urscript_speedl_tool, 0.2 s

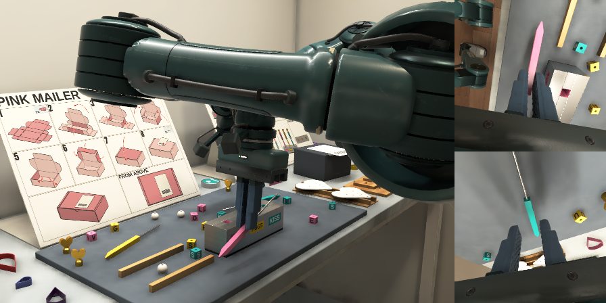R 61 304 1048, 33 91 26, -62 -1 79, 25. L 34 288 767, -7 99 -9, -77 0 64, 8. Base. Camera 370, 0 22 98, 100 -1 0

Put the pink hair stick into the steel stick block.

speedl(in_tool([0.000, 0.000, 0.000, 0.00, 0.00, 0.00]), a=5) # right
rq_move(196) # right
speedl(in_tool([-0.003, 0.004, -0.091, -0.05, -0.69, 0.00]), a=5) # left
rq_move(244) # left
set_base([0.000, 0.000, 0.00])
